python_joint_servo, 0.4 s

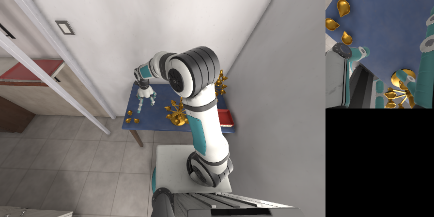R joints -33 28 101 0 51 131, 513 296 193, -1 -1 -100, -13 -99 1, 72, tips 0 -44 146, 113 -37 129, 26 35 146, -26 35 146, -113 -37 129. Torso joints 692. Base. Camera 13 188 845, 55 -1 -84, -1 -100 0
arm.servo_j([-0.577, 0.497, 1.757, -0.001, 0.894, 2.283])
arm.gripper.move(0.072)
arm.move_thumb(0.000, -0.044, 0.146)
arm.move_index(0.113, -0.037, 0.129)
arm.move_middle(0.026, 0.035, 0.146)
arm.move_ring(-0.026, 0.035, 0.146)
arm.move_little(-0.113, -0.037, 0.129)
torso.move(0.692)
base.move(0.000, 0.000, 0.000)

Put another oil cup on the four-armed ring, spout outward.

arm.servo_j([-0.695, 0.681, 1.584, 0.006, 0.874, 2.445])
arm.move_little(-0.112, -0.036, 0.129)
